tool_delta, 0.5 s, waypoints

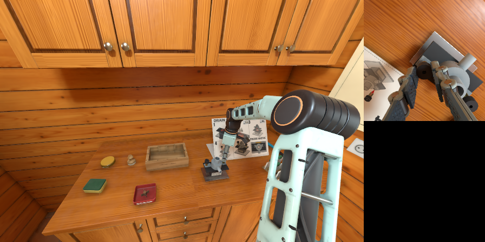R 258 536 534, 0 100 1, -45 1 -89, 26. Base. Camera 662, 0 48 88, 100 0 0

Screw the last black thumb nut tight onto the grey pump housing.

R501500500500500532515 B500500500
